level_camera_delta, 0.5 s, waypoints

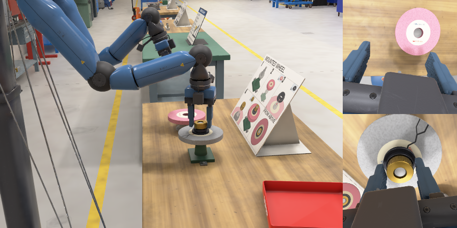R 80 475 1276, -1 100 0, -97 -1 26, 49. L -5 367 1619, 37 93 -8, -6 -6 -100, 94. Base. Camera 597, -1 33 95, 100 3 0

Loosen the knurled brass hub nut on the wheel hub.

R500501500499622500500 L500500500
